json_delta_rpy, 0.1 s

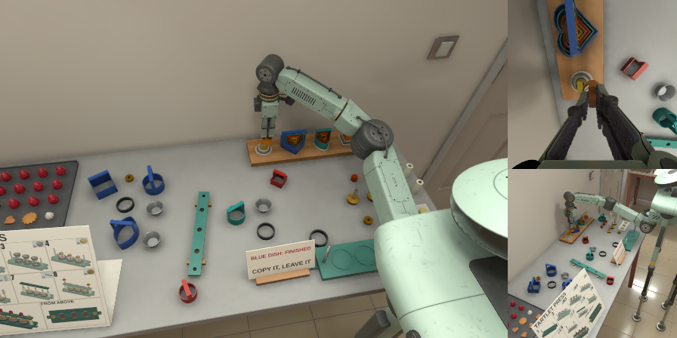R 799 248 147, -2 0 -100, -100 5 2, 12. Base. Camera -61 455 969, 64 -12 -76, -17 -99 1

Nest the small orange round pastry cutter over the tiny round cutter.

{"arm": {"position": {"x": 5.6, "y": 1.1, "z": -3.3}, "rotation": {"roll": 0.0, "pitch": 0.1, "yaw": 0.4}, "grip": 0.08}}
